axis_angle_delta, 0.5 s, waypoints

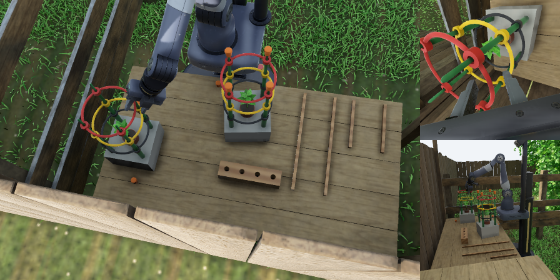R 482 -173 1030, 26 -52 -82, -21 80 -57, 44. Base. Camera 898 245 2087, -31 -14 -94, -20 98 -8

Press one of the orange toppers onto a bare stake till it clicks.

position: 0.6 3.3 2.6; rotation: -0.35 0.76 0.54 8.6
base: 0.0 0.0 0.0
